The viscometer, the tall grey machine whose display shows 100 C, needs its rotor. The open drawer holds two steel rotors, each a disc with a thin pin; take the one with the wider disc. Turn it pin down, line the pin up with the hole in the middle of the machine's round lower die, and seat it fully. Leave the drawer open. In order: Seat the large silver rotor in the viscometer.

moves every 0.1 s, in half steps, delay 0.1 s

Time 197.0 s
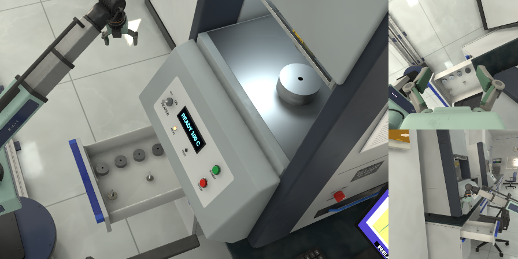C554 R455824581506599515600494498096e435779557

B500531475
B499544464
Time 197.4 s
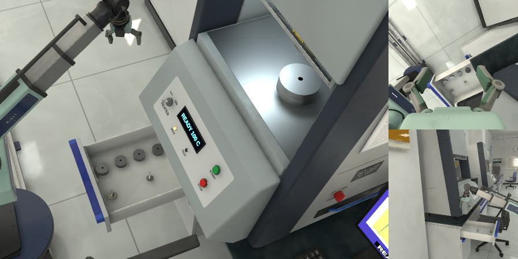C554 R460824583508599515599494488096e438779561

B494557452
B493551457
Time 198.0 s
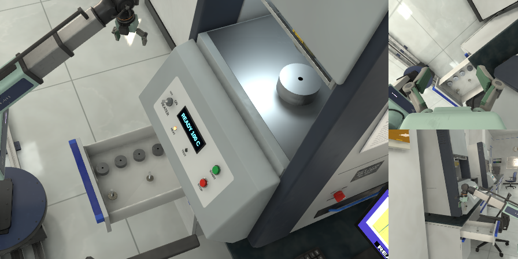C554 R464824584510599513596494473096e439779566

hold
hold
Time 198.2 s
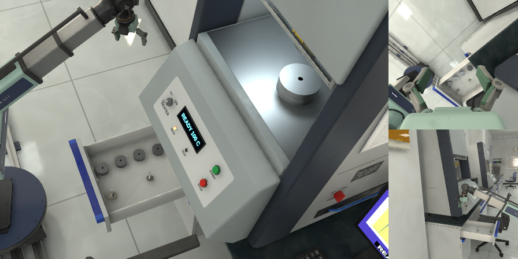C554 R465825584510599513596494473096e439779566

hold
hold
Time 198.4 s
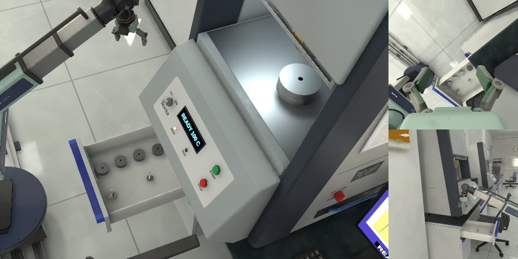C554 R464824584510599513596494473096e439779566

R498506490499498496460
R498512478500498492460
R496522458499494484460
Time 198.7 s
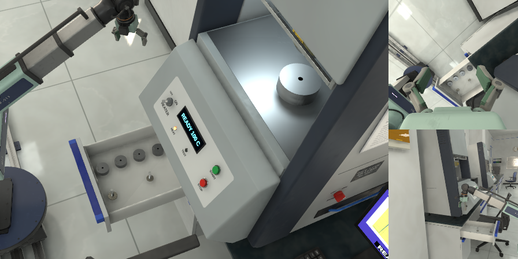C554 R464825583511599513596493474096e438780564

R495532440497492476460
R492544416494488469460
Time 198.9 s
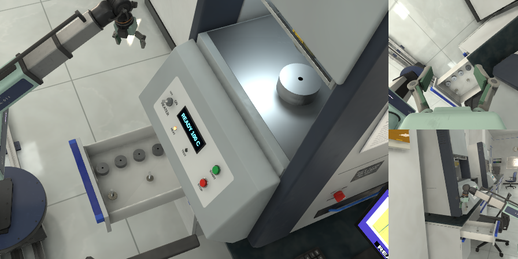C554 R464827579516598513596488476065e434783560

R490554394491486461472
R489564378486484458500
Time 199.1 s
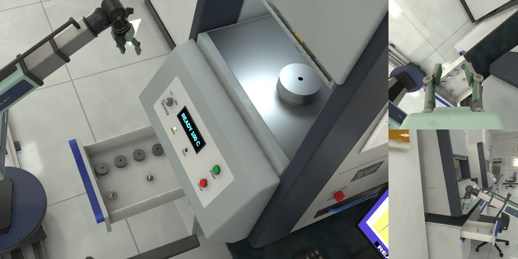C554 R464831572525596513595478479032e427789552

R487568368482482457500
R488572364476482460500
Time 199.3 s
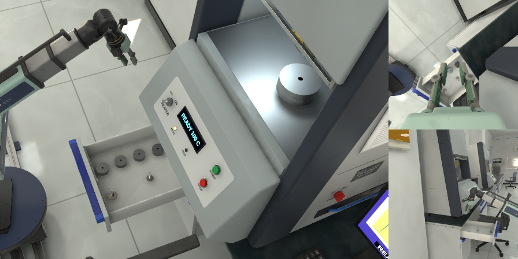C554 R463837561537592510593465485028e419797543

R488572362471484465500
R490574361467488474500
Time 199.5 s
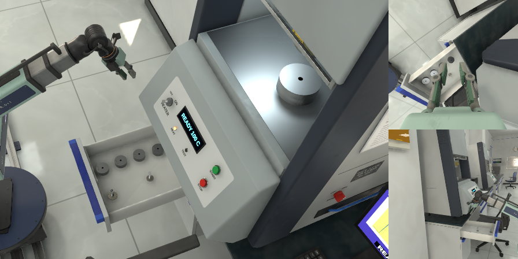C554 R462843548547588506588453493028e412805535

R490576363465494486500
R492578363465498499500
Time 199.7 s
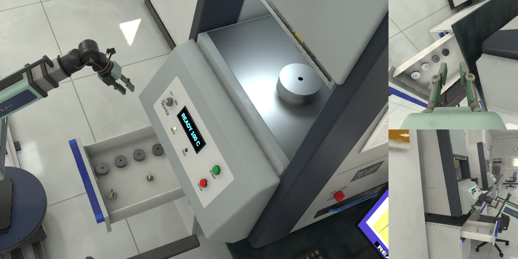C554 R461850536554584500584446501028e408812528

R493580365465502509500
R491582365465506519500
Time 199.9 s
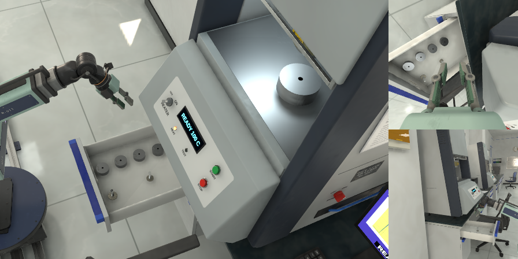C554 R460857524554584491584447507028e407818522

R485584368466508527500
R477584370466510535500
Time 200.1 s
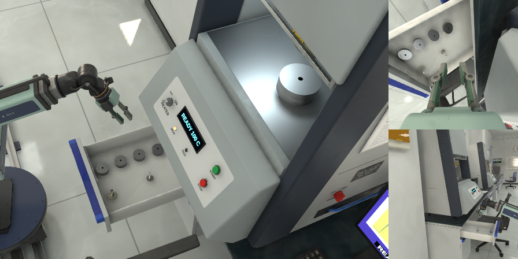C554 R460864512549585481587452511028e409823517

R468584374465510539500
R461580381463508542500
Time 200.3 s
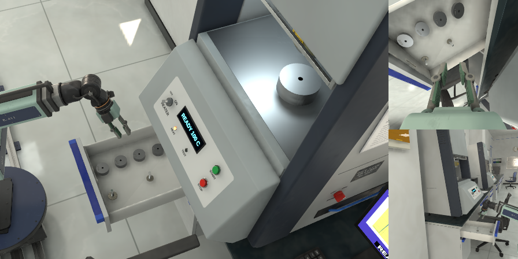C554 R458872501540587472592463513028e412828513

R455574391465506541500
R456564407469504539500
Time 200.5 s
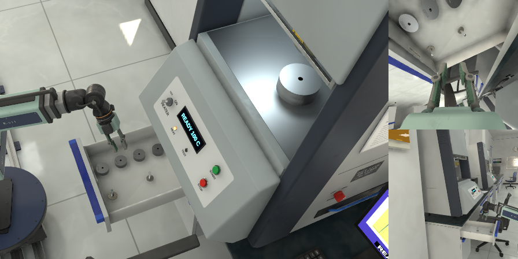C554 R454879490528588461596476515028e414834509

R459552424474504535500
R469536447481504528500
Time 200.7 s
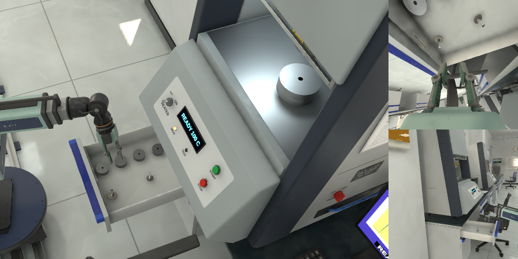C554 R450884482518586453598488516028e416839507

R479524465487504519500
R488514482
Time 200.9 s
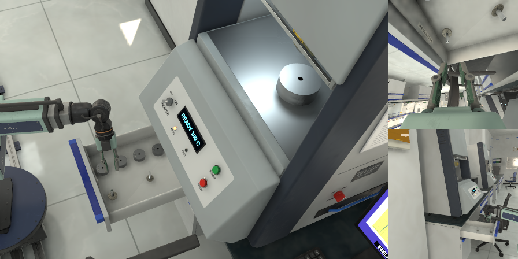C554 R448887478511585448599497515028e417841506

R497506493497502505500
hold
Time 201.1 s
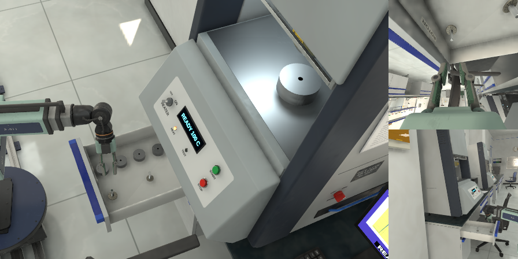C554 R447889476508584446599499515028e417842505

hold
hold
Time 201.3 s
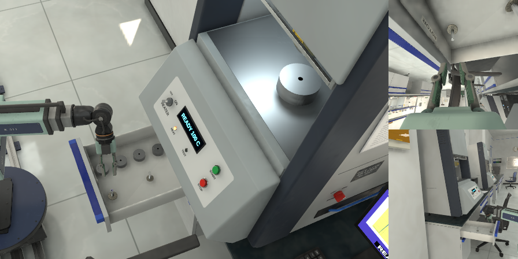C554 R447889476508584446599500514028e418842505

R498510500
R498522502498500500500
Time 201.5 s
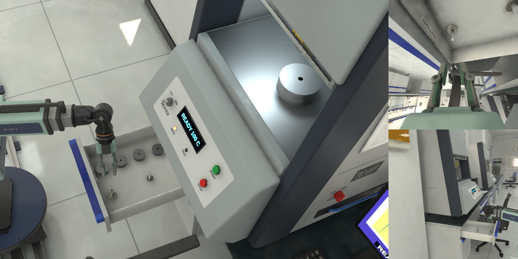C554 R447889476507584446599500514028e418842505

R498540502494500503500
R499556504493498503500
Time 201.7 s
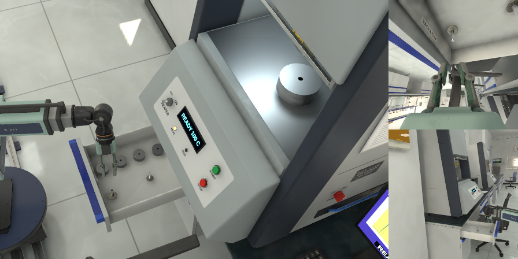C554 R447891476507583445599500514028e418845506

R499572506491498504500
R499582506491498504500
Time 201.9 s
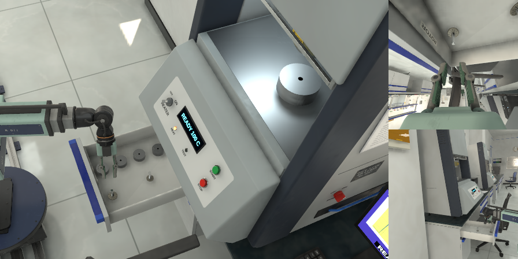C554 R447896476507582443599502515028e418851508

R500586502489498504500
R499586496490500500500
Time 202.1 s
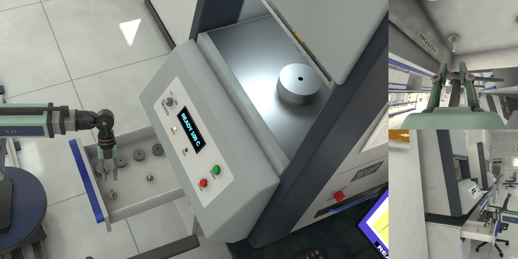C554 R447904477506580441599504515028e419858509

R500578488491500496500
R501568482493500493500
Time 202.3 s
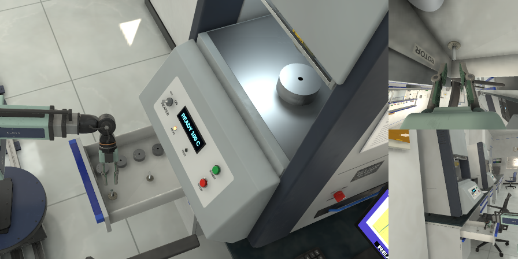C554 R447911476506578438599504515028e418865510

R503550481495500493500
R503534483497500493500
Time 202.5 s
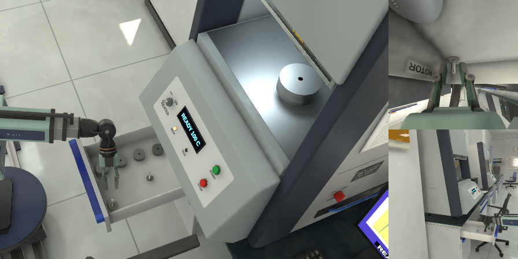C554 R447917475508576436599503515028e418869509

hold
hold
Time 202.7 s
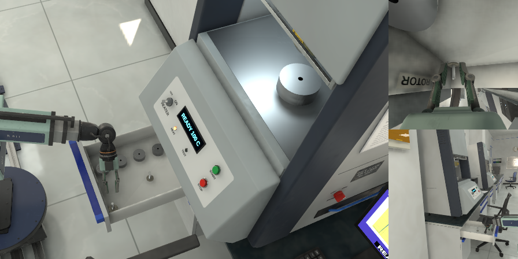C554 R447920473509575435599500515028e417871508

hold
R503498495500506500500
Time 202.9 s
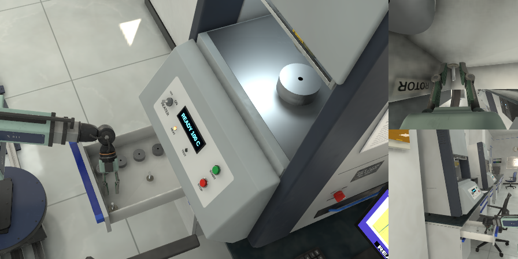C554 R447920473510575435599500515028e417871508

R506498491500514500500
R511496482500526500500
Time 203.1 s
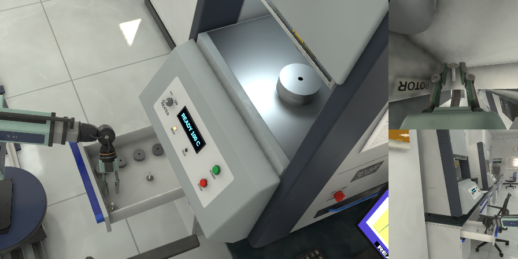C554 R447920473509575435599500513028e419871508

R512496475500538500500
R515498471498550500500
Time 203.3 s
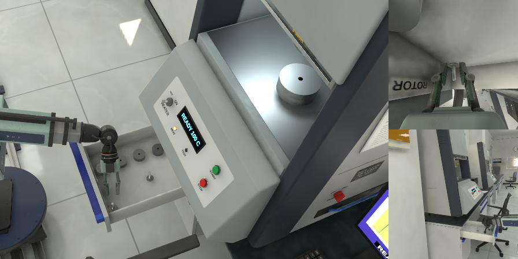C554 R448920471503575434600500505028e424871506

R514500467496558501500
R511502463496564503500
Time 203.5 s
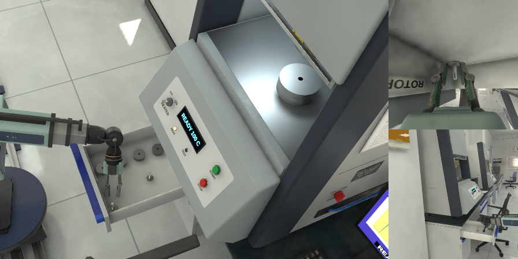C554 R449920468493575434599500489028e431872504

R509502462494564503500
R505504462494558503500
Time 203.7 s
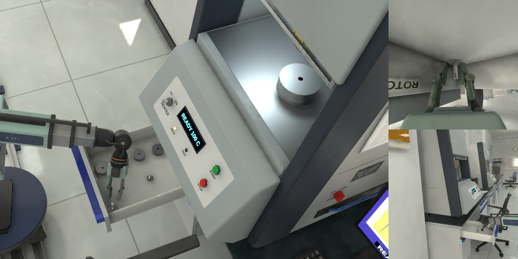C554 R450920465480574436595500470028e440873500

R501504465494550503500
R496502470496538503500
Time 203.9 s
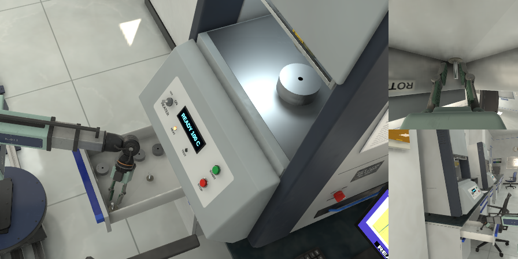C554 R451920462468573440588500453028e446874496

R496502478498526500500
R498500488498514500500
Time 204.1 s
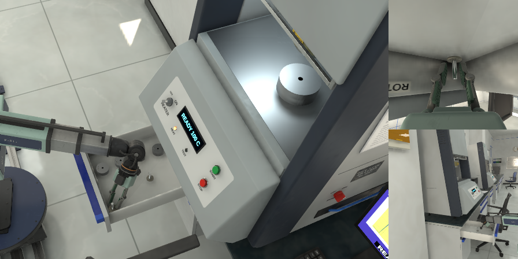C554 R451920459461572443582500443028e449874492

hold
hold
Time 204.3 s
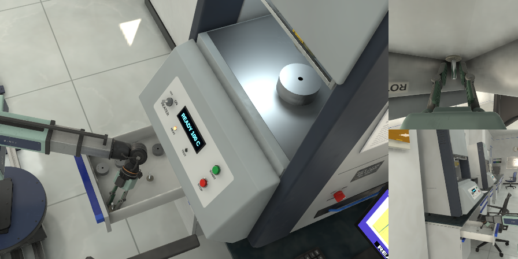C554 R450920458459572444580500440028e450874491

hold
R500500500500500500472
hold
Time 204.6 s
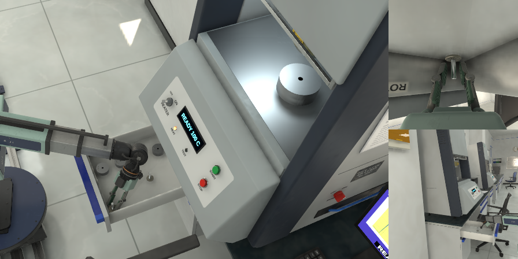C554 R451920458458572444580500440028e450874491

hold
hold
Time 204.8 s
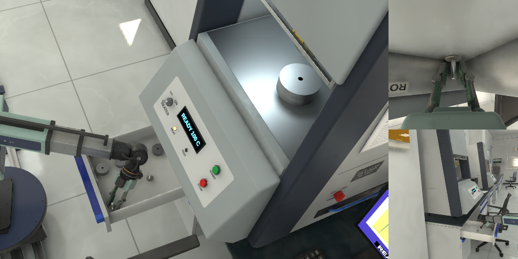C554 R450920458458572444580500440010e450874491

hold
hold
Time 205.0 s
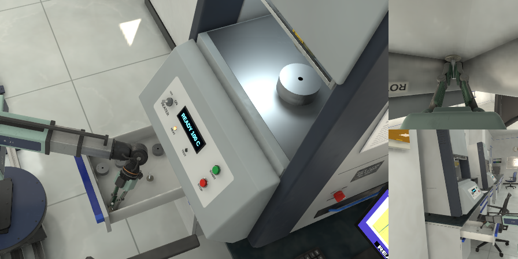C554 R451920458458572444580500440010e450874491

R500496500
R500488500
R500480502503494506500
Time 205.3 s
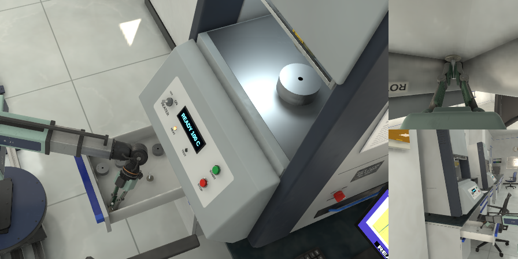C554 R451920458458572444580500440010e450874491

R503474504506486511500
R503476507508474521500
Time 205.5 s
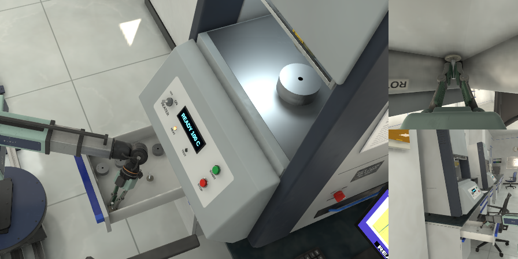C554 R451918458458572444581502442010e450872492

R504484511512464532500
R507492515516454542500
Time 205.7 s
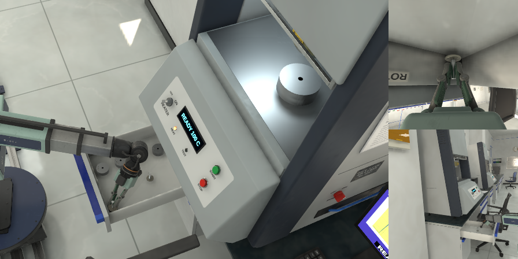C554 R451916459458571443585509449010e450871493

R509500515519450545500
R509502517520450549500
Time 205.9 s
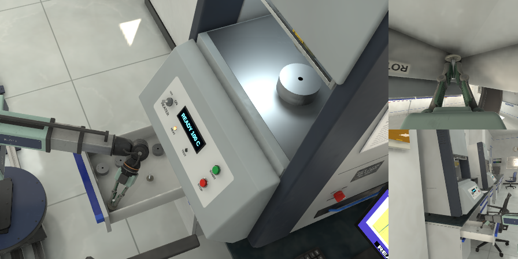C554 R452915460458568440590523462010e451872496

R507504517520450551500
R507504517522450551500
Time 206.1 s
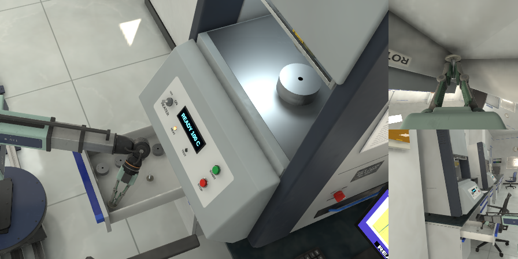C554 R452916462457565437590538478010e453874498

R509504517522450551500
R509502517522450549500
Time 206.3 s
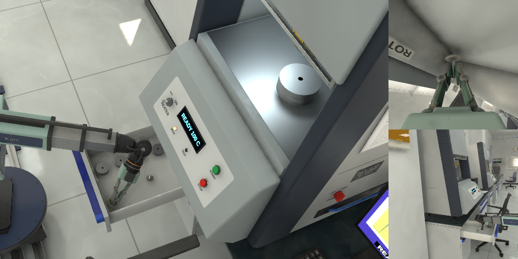C554 R453916463457562435585553495010e453876501

R510502519523448548500
R508502519523448548500
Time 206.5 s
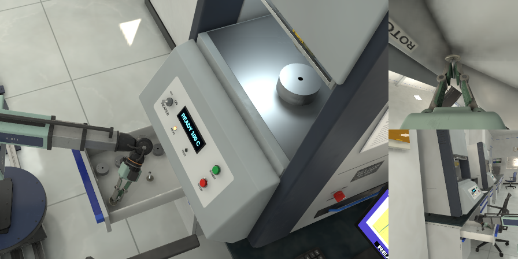C554 R454916465458560432575565511010e453877503

R508502519523446548500
R508502519521446547500
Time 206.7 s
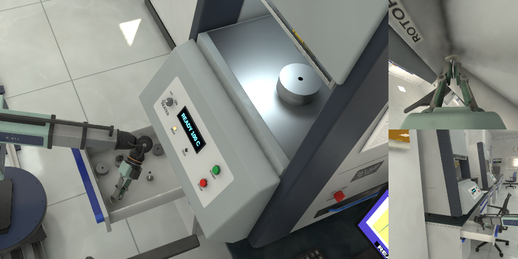C554 R454917466460559430562574527010e453878506

R508500519521448547500
R508500519522448549500
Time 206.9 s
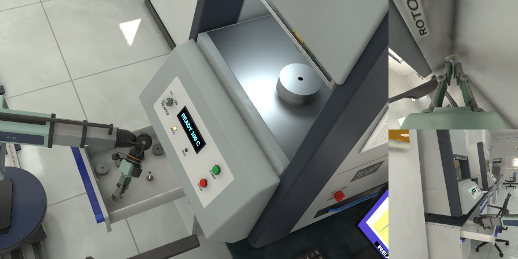C554 R455917468464558427545579541010e451878509

R510502519520448551500
R510502519518448552500
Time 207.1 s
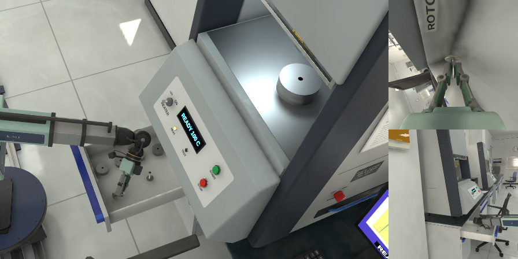C554 R456917470467558425525582552010e450878511

R508502521518448552500
R508500519518448552500
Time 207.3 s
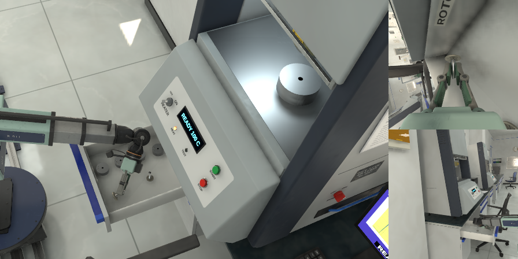C554 R457917471470556423503581558010e450879514

R508500519518448552500
R510500519518450552500
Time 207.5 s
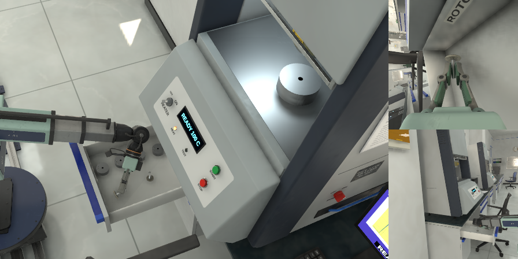C554 R457917473473556422481577561010e448879515

R508500519520450551500
R508500519522450551500
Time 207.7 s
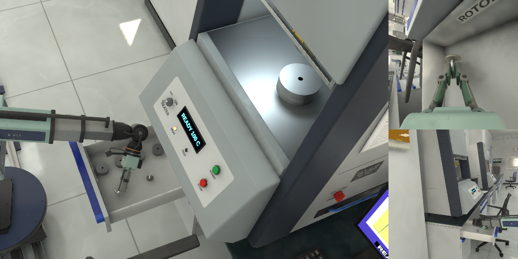C554 R458917475476556421460569561010e447879517

R507500517522448551500
R508500519522448551500
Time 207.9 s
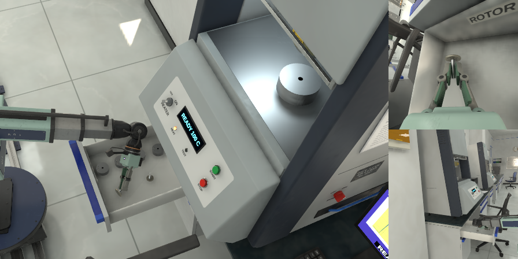C554 R459917476480558421441557557010e446878518

R510500519520448549500
R508498519520448549500
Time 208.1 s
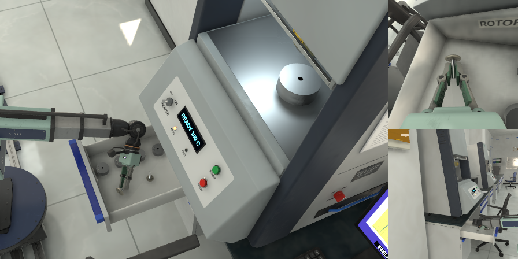C554 R459917478483560422424543549010e445877519

R508500519518446550500
R507502517515450546500
